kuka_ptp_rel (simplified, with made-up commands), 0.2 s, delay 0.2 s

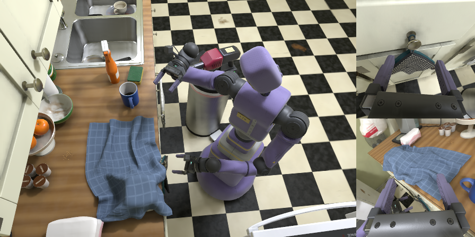R joints 34 68 49 134 -100 96 36, 309 -310 413, 97 5 -25, 1 -98 -17, 68. L joints 38 4 -51 86 -138 39 -18, 412 -152 53, 41 -80 -44, -89 -45 -1, 68. Torso joints 259. Camera 740 97 1155, -41 -31 -86, -64 77 2

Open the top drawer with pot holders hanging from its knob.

R: PTP_REL {A1 -0.02, A2 -0.04, A3 0.00, A4 -0.04, A5 -0.02, A6 0.00, A7 -0.06}
L: PTP_REL {A1 1.05, A2 -1.61, A3 -0.32, A4 -3.02, A5 0.43, A6 -0.93, A7 -0.77}
L: GRIP(59.0)
